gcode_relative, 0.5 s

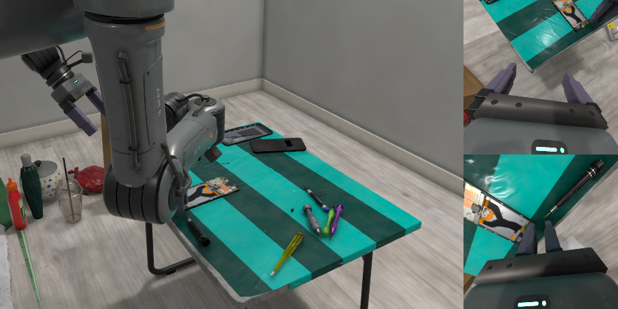R 308 -52 31, 2 -3 -100, -89 -45 -1, 20. L 365 260 117, 27 -58 -77, -90 -43 0, 94. Base. Camera -359 -697 637, 70 53 -47, 60 -80 0

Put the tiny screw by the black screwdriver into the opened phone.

T1 G91 G1 X0.4 Y-0.2 Z-1.0
